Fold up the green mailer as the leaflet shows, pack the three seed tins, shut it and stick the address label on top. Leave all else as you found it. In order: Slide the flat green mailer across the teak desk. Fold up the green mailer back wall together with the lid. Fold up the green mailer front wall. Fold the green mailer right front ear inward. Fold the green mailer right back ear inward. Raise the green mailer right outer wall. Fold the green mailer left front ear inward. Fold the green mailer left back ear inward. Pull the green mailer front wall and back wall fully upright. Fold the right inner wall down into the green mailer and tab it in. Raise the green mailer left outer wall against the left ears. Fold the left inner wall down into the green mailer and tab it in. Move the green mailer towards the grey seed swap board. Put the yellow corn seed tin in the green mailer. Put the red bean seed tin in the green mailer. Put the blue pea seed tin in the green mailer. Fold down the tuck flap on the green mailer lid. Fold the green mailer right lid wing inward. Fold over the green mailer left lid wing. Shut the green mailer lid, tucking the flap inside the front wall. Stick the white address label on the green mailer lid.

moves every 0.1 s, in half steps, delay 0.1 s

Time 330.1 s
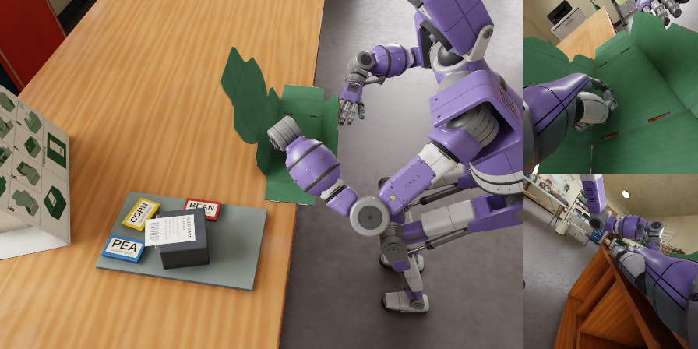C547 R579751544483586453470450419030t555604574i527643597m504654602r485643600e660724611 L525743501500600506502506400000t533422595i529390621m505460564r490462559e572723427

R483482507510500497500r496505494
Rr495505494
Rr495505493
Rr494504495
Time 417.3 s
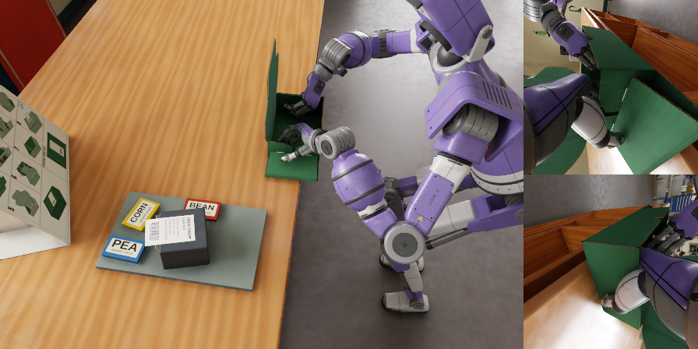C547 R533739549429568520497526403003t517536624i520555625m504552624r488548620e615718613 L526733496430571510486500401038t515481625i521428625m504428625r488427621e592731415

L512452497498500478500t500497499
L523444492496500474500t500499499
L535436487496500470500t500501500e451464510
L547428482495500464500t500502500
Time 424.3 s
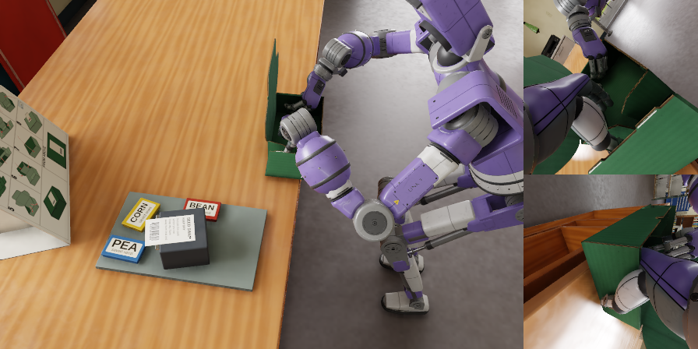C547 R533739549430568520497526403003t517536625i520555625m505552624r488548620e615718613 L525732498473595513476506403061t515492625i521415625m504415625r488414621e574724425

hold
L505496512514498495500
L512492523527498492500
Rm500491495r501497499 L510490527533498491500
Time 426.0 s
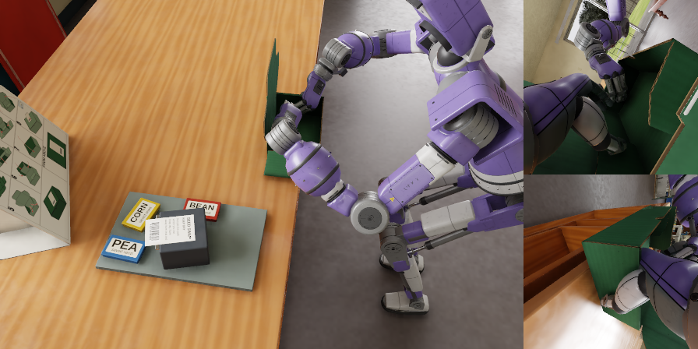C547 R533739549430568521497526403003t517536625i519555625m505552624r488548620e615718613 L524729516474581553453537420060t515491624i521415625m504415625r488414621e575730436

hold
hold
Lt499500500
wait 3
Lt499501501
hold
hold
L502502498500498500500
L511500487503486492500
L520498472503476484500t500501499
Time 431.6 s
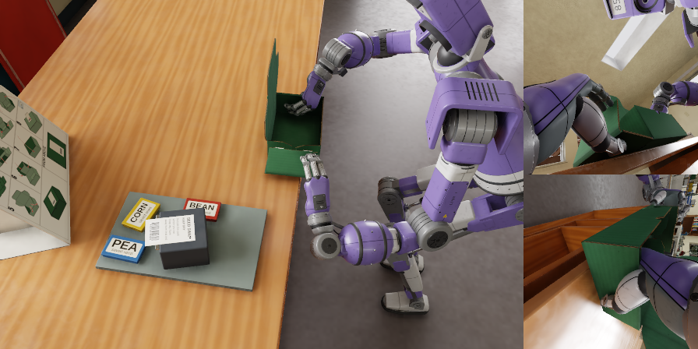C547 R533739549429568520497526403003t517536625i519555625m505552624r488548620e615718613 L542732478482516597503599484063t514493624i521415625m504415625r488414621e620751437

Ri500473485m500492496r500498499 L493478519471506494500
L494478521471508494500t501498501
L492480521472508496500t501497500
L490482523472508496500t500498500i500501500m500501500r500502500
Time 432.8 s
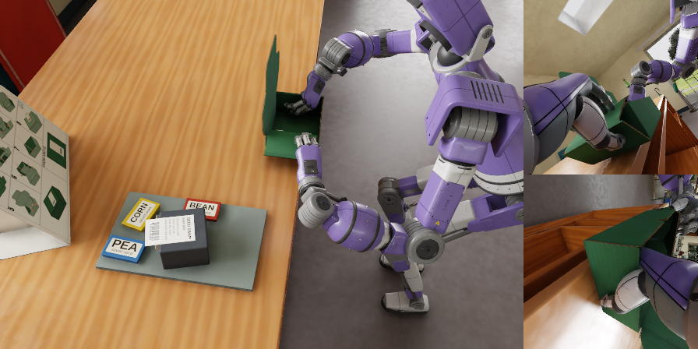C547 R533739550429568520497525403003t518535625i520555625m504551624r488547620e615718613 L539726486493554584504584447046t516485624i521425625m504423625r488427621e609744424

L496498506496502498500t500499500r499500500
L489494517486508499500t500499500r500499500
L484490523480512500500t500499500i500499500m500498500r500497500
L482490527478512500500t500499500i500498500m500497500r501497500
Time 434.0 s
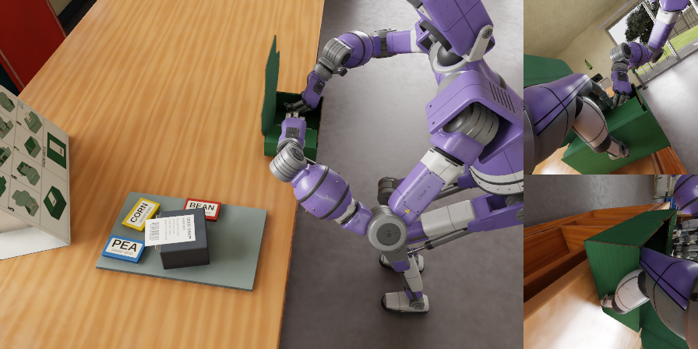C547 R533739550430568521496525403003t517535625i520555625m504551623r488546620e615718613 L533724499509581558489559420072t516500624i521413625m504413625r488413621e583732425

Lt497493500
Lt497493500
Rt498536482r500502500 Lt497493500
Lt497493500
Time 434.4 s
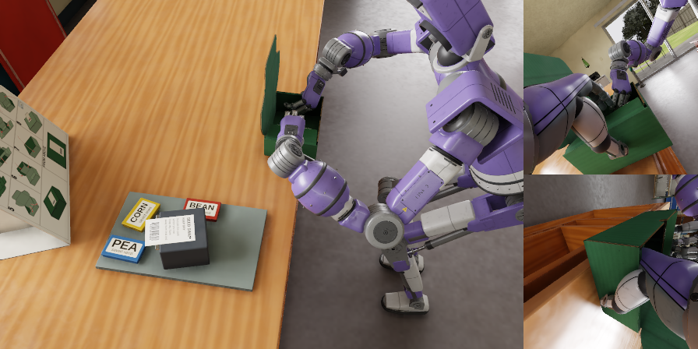C547 R533739550430568521496525403003t518535625i520555625m504551623r488547621e615718613 L532724500509582557489557419069t515498624i521413625m504413625r488412622e581731426

Rt502536483i499474486m500495498r500501500 Lt498493501
Rr500497498 Lt498493501
hold
Lt498493500
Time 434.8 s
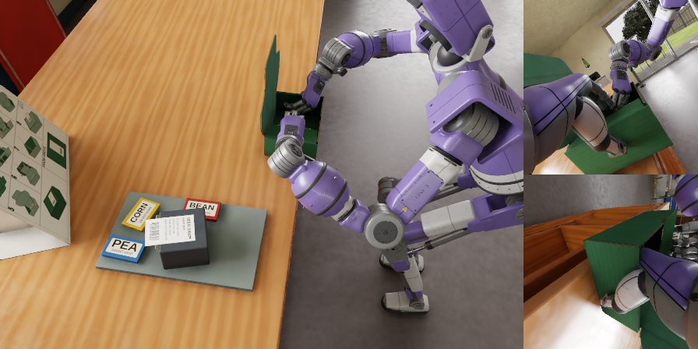C547 R533739550429568520496525403003t518535625i521555625m504551624r488546620e615718613 L532724500508582557489557419067t515495625i521413625m504413625r488412622e581731426

Rt500536482i498474485
Lt499494500
Lt499495500
hold
L498502502498502500500t500499500i500504500m500504500r500504500
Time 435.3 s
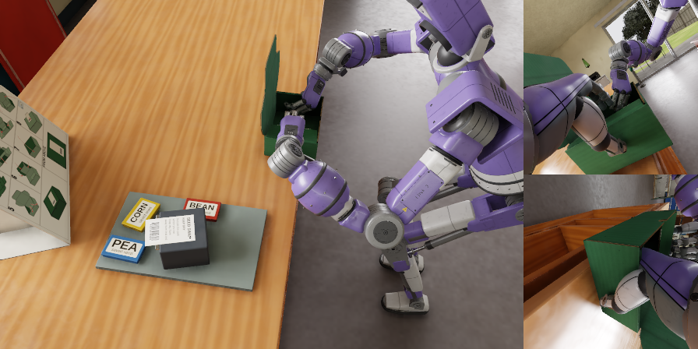C547 R533739550429568520496525403003t518535625i521554625m504551624r488546620e615718613 L532724500508582557489557419066t514494625i521413625m504413625r488412622e581731426

L494506504488504503500t501500500i500505500m500505500r500505500
L492510505480504504500i500505500m500505500r500505500
Rt499537482 L496510504476502504500t499500500i500505500m500505500r500505500
L498514504476500504500i500505500m500505500r500505500
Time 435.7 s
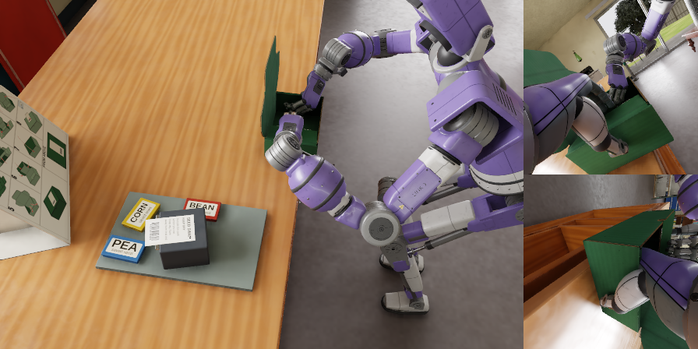C547 R533739550429568521496525403003t518535625i521554625m504551624r488546620e615718613 L531726500508588547486548413062t516496624i521418625m504418625r488418622e579728426

L500518502476500504500t499499500i500505500m500505500r500505500
L500520502476500504500t499499500i500505500m500505500r500505500
L500520500476500504500i500505500m499500500r500505500
L498520500476500504500t500496500i500501500m500501500r500505500
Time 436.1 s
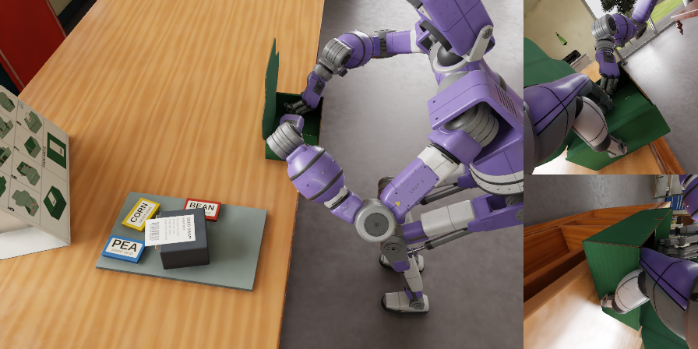C547 R533739550430568521496526403003t518535625i521554625m504551624r488547620e614718613 L532729500505595531484531406057t515496624i521424625m504423625r488424622e575725426

L498520500474500504500t500491500i500503500m500501500
L500520500474500504500t500492500m500502500
L500520500474500504500t500493500i500506500m500504500
L498516498474500504500t500494500i500507499m500505500
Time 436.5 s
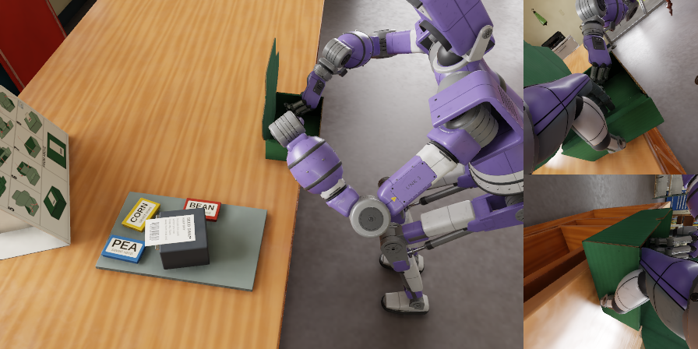C547 R533739549430568521496526403003t518535625i521554625m504551624r488547620e614718613 L531734499501599510483510402047t515487624i521426626m504425625r488428622e571721427

Rt498536483m501495497r501497499 L498512498476500504500t500494500i500507499m500506500r500501500
L500512498476500504500t500495499i500507499m500505499
L500512498476500504500t500495499i500507499m500505499r500501500
L498510498480500504500t500496500i500506500m500504500r500501500
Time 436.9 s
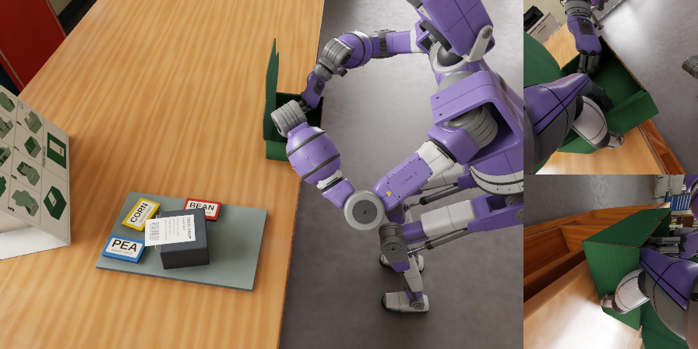C547 R533739549429568521496526403003t517535625i521554625m504551624r488546620e615718613 L531736498498600492483492402033t516480624i521433625m504432624r488429622e568718430

L498510500488500501500t500497500i500505500m500503500
L500510500t500496500i500505500m500503500r500501500
L500508496504500500500t500496499i500505499m500504500
L497506492508500499500r500501500
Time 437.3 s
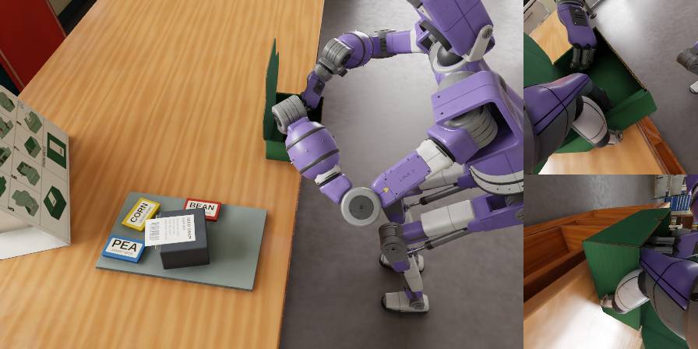C547 R533739549429568521496526403003t517535625i521554625m504551624r488547620e615718613 L531737498498599487483487402026t516477624i521436625m504435624r488430622e567718431

L497506490510500497500
L497508490510500497500i499505499
L497508490510498499500i499506499m500503499r500501500
L497508488508498499500t500498500i499507499m500504499
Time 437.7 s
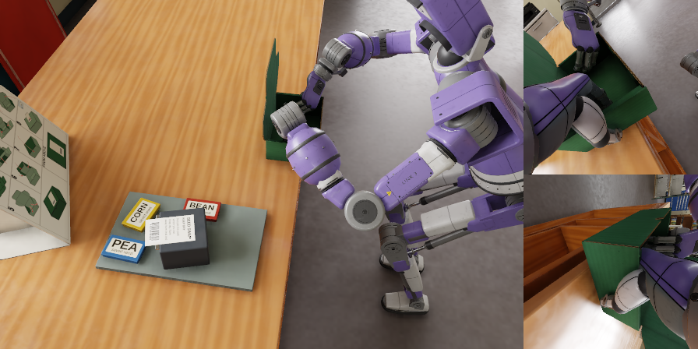C547 R533739549429568521496526403003t517535625i521554625m504551624r488547620e614718613 L531738497499600496484496401024t516475623i521436625m504435625r488431622e569720428

L497508488508500497500t500496500r500501500
L497510488508500497500t500495500i500509498r500501500
L497510486508500497500t500495499r500501500
L497510486508500497500t500495499i500511497m500506498r500502500
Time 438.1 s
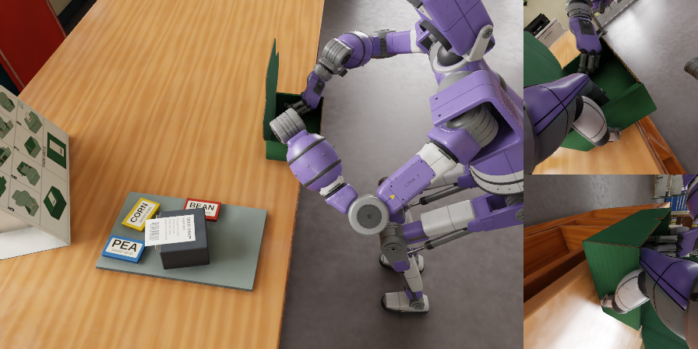C547 R533739549429568521496526403003t517535625i521555625m504551624r488547620e614718613 L531738497500600503483503401023t516472623i521434626m504434626r488432621e571721427

L497510486508498499500t500495498i499512496
L495510486506498500500t500495499i499513496m500508497r500502500
L495510486t500494499i499514496m501509497r500502499
L497510488500500498500t501493499i500515496r500503499
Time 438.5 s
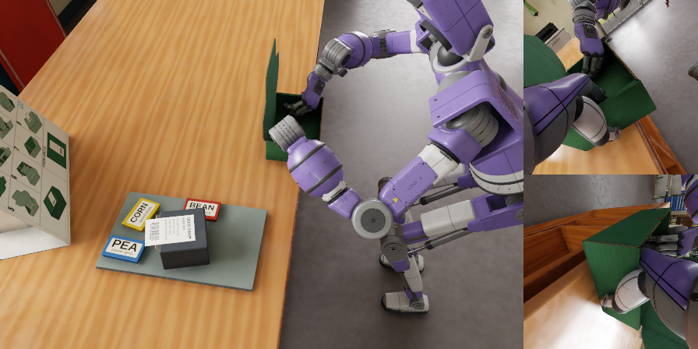C547 R533739549429568521496526403003t517535625i521555625m504551624r488547620e614718613 L531738496501600509483509402022t516470623i521434626m504433626r488433622e573722425

Lt501493498i500516495m501510496
Lt501492498i499517495
L497510490496498500500t501491497m500511496
L497510492488498501500t501490497i499518494
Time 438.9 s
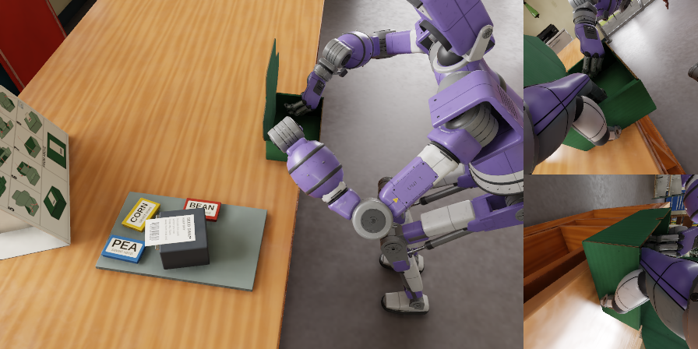C547 R533739549429568521496526403003t517535625i521555625m504552624r488547620e614718613 L531738496501600510483510402021t516470623i521434626m504434626r488434621e573722425

L497510492484500501500t501489497
L497510490488500501500t501487496i500519494m500511496
Lt501486496
L497510486504498500500t501485495i499520493m500512496
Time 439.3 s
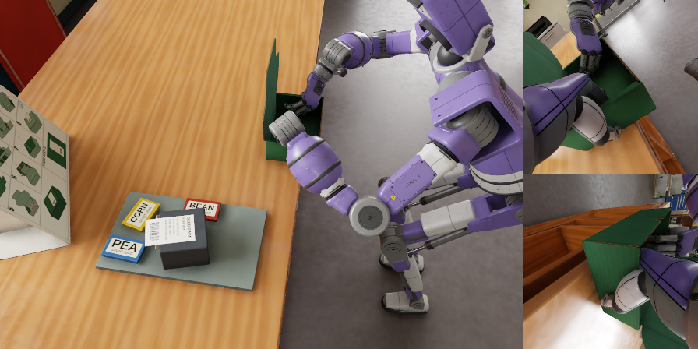C547 R533739549429568521496526403003t517535625i521555625m504552624r488547620e614718613 L531738496500600503483503402021t516470623i521434626m504434626r488434621e571721426

L497510486512498497500t501484495
L497508486514500497500t502483494i499521493r500503499
L497508486512500497500t502482494m501513495
Li499522492
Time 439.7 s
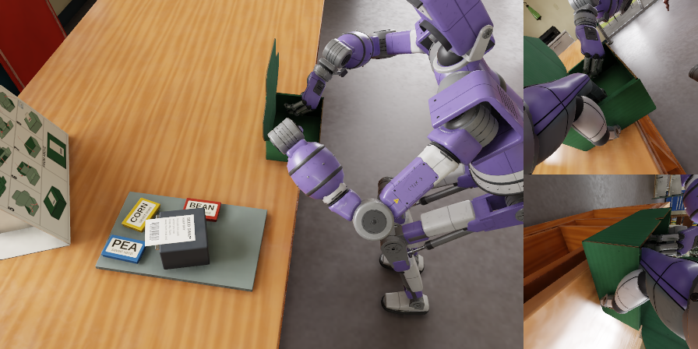C547 R533739549429568521496526403003t517535625i521555625m504552624r488547620e614718613 L531738496502599514483514402019t516468622i522434626m503434626r488434621e574723424

Lt502482493i498523491r500504499
hold
L498506494t502482493i499522491m501512494
hold
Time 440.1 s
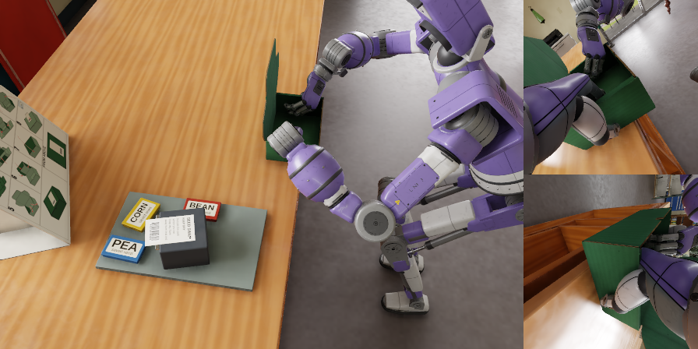C547 R533739549429568521496526403003t517535625i521555625m504552624r488547620e614718613 L531738495502599514483514402013t516466621i521438625m504437625r487437621e575723424

Lt502481492i499522491m500511495r501503499
L498504496498498500500t502477491i498524491m500514496r501503500
hold
L498502500498500500500t503479491i500520492r500501500
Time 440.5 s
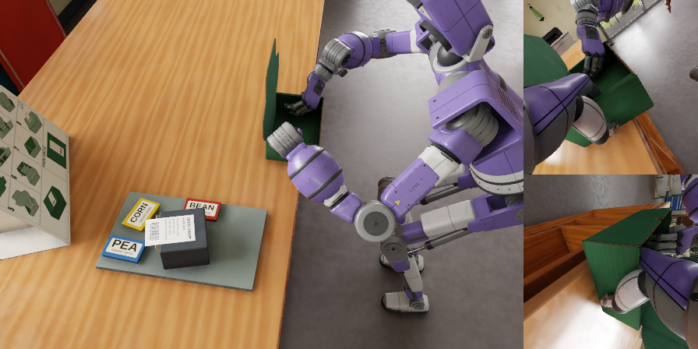C547 R533739549429568521496526403003t517535625i521555625m504551624r488547620e614718613 L531739495502599513484513402003t515462620i517444623m504443623r488440620e575723424

L498502500496500500500t504477491i503521492m501510497r500502500
L498504500496500500500
Rt498536482i498474486m500494497r501496498 L500506500496500500500
L500506498496500500500t502477489m500510495r500502500
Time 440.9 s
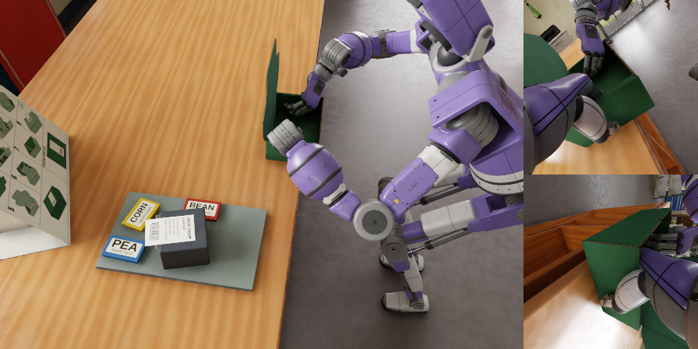C547 R533739549429568521496526403003t517535625i521555625m504551624r488547620e614718613 L530738495502599510484510402003t516463622i522445625m505444625r488442620e574722424

hold
L500506498498500500500
Lm500511494r500502499
hold
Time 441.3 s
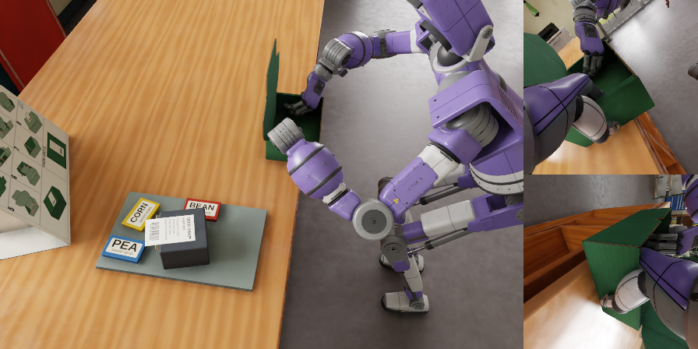C547 R533739549430568521496526403003t517535625i521555625m504551624r489547620e614718613 L530738495501600509484509402003t516463622i522445625m504445624r488443620e573722425

hold
L498500500500500500500
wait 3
L500500500
hold
hold
Li498519490m501511493r500501500
Lt502481493i498516493m500509495
Lt501492498i500506498m500504499
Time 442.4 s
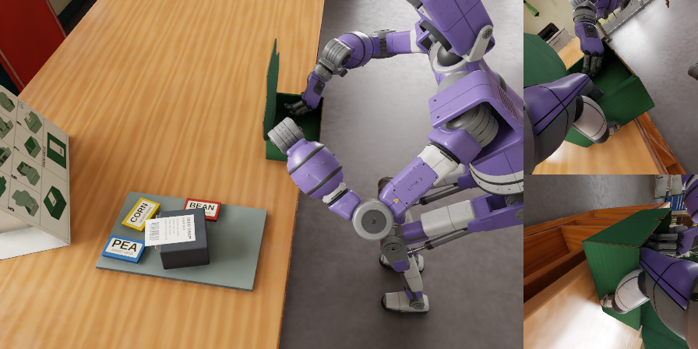C547 R533739549429568521496526403003t517535625i521555625m504551624r489547620e614718613 L530738495501600509484509402003t516463622i521445625m505445624r488443620e573722425

Lt500501500i501500500m499500500r500499500
Li501499500m500499500
L498502500t500501500i501499500m500498500r500498500
Rt497536482r501495497 Lt500502500i500498500m500498500r500497500
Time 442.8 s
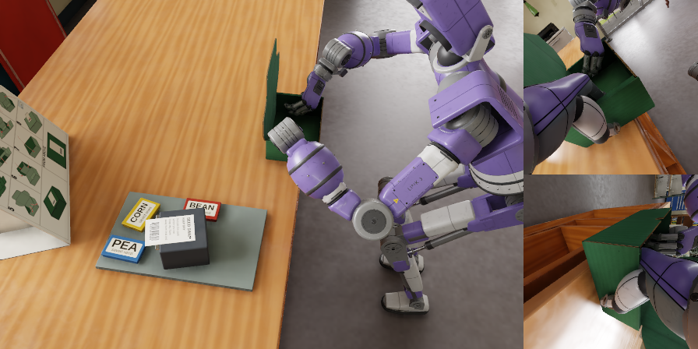C547 R533739549430568521496526403003t517535625i521555625m504551624r489547620e614718613 L530738495501600509484509402007t516465622i522443626m504443625r488442620e573722425

Lt500505500i500494499m500494499r500494500
Lt499508501i500490499m500492500r500494501
Rr500496498 Lt499505502i499491500r500495501
Li499496501
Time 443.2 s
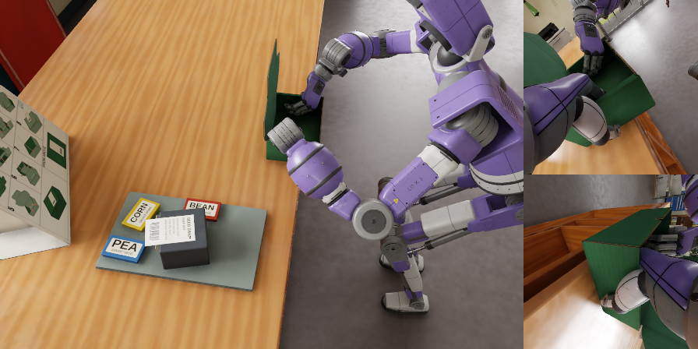C547 R533739549429568521496526403003t517535625i521555625m504551624r489547620e614718613 L530738495501600509484509402021t516472623i522435625m504436625r488436621e573722425

Lr499498500
Rr501495497 Li500501500
hold
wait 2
L500498500497498512500
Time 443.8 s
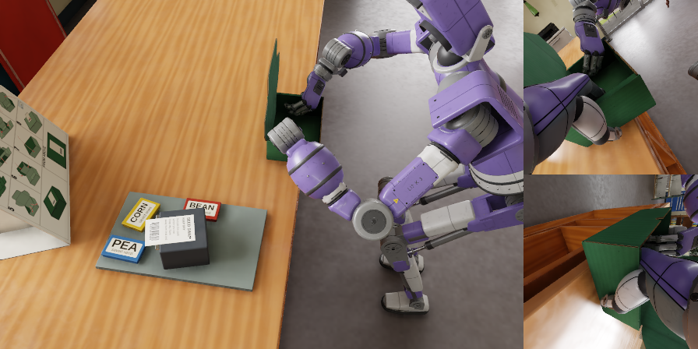C547 R533739549429568520497526403003t517535625i521555625m504551624r488547620e615718613 L530738495501600509484509402023t515473624i521434625m504434625r487433621e573722425

L500496500494498529500
L500494502493496535500
L500494502495496535500
L496494502499498534500
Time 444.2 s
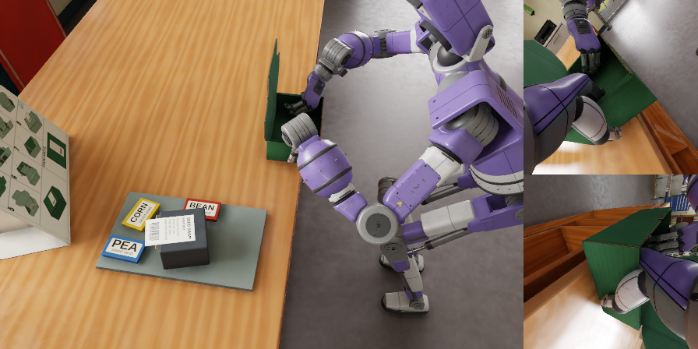C547 R533739549429568520497526403003t517535625i521555625m504551624r488547620e615718613 L529737495478597505485501401023t515473624i521434625m504434625r487433621e577723421

L494496502503500536500
L492498503505500538500
L492500501505500536500
L492502501505500536500
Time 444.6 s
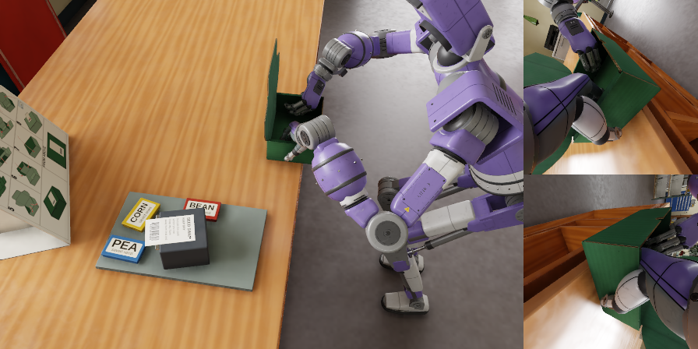C547 R533739549429568520497525403003t517535625i521555625m504551624r488547620e615718613 L527736495452587507485500401023t515473624i521434625m504434625r487433621e583725416

L492502503505500536500
L492500503505500536500
L492500503505500534500
L496506500504500522500
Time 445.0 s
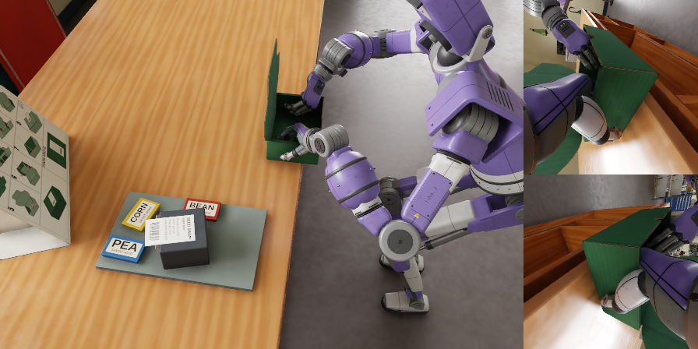C547 R533739549429568520497525403003t517535625i521555625m504551624r488547620e615718613 L525735496433573510485500401023t515473624i521434625m504434625r487433621e589728413

L498514500
L498514500500500502500
L500512500
L500514500
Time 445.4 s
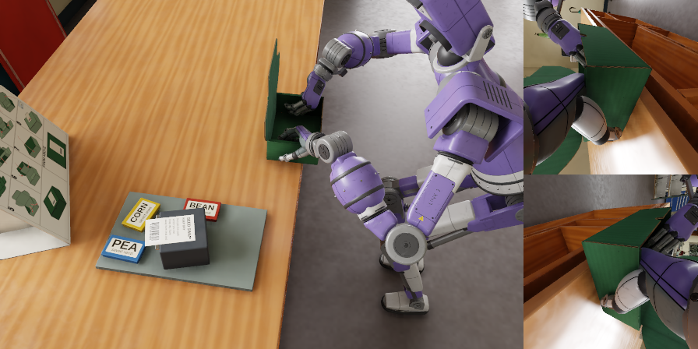C547 R533739549429568520497526403003t517535625i521555625m504551624r488547620e615718613 L524737496428568511485501401023t515473624i521434625m504434625r487433621e593729412

L498516500
L498518500
L498520498
L498520498
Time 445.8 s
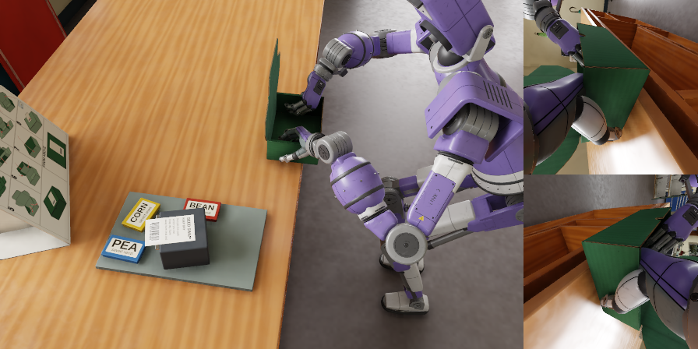C547 R533739549429568520496526403003t517535625i521555625m504551624r488547620e615718613 L524738496428569511485501401023t515473624i521434625m504434625r487433621e593729412

hold
hold
hold
hold
R496504504490502501500 L496512498496506506500t500496500i500505500m500504500r500504500
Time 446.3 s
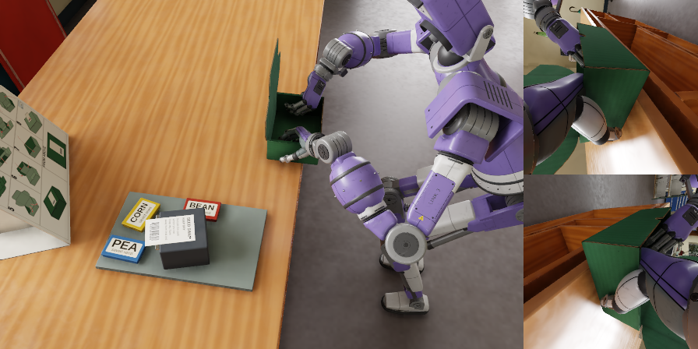C547 R533739549429567520496526403003t517535625i521555625m504551624r488547620e615718613 L525738496429570511486501401023t515473624i521434625m504434625r487433621e593729412

R496498506480502502500 L496506498492512507500
R495494508474502504500t497537482i499475487 L496500496491512507500t500496500i500505500m500504500r500504500
R495490508474502506500 L498496496492512507500t500496500i500505500m500504500r500504500
R496492506484502503500 L498496498496508504500i500505500m500504500r500504500
